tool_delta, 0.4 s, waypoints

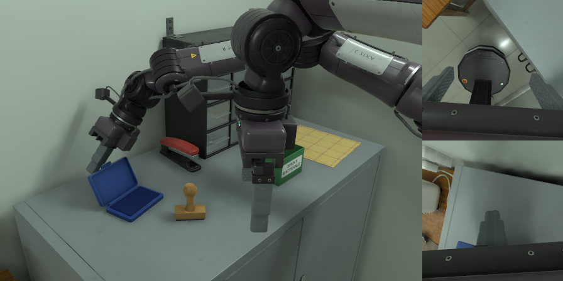R -255 424 746, -55 81 -21, 32 44 84, 0. L 63 291 442, 0 100 0, -2 0 100, 110. Camera 482, 1 43 90, 100 -2 0

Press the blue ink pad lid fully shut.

R488500498500500500501 L500500500500500500500
